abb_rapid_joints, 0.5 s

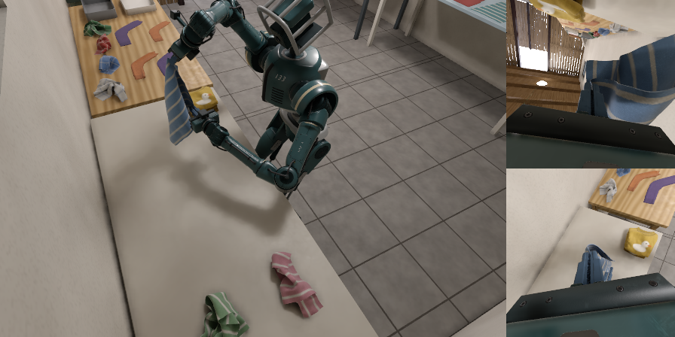R joints 142 -10 -115 49 -74 110 -87, 503 -38 1308, 41 -53 -75, -79 -61 0, 2. L joints 58 37 -63 108 117 -23 -48, 462 -57 1065, 17 -98 -4, 98 17 0, 2. Torso joints 369. Base. Camera 682 944 1879, -29 -57 -77, -90 44 1
T_ROB_R: MoveAbsJ [142.4,-10.3,-114.7,48.6,-73.7,110.5,-86.8], vmax, fine, tool0;
T_ROB_R: g_MoveTo 2.4;
T_ROB_L: MoveAbsJ [57.8,36.9,-63.3,108.1,117.3,-22.9,-48.1], vmax, fine, tool0;
T_ROB_L: g_MoveTo 2.3;
Set_torso [368.8];
Set_base [0.0,0.0,0.0];

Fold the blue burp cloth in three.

T_ROB_R: g_MoveTo 0.5;
T_ROB_L: MoveAbsJ [57.9,36.7,-63.4,108.0,117.2,-22.8,-48.0], vmax, fine, tool0;
T_ROB_L: g_MoveTo 5.4;
Set_base [0.0,-0.1,0.0];
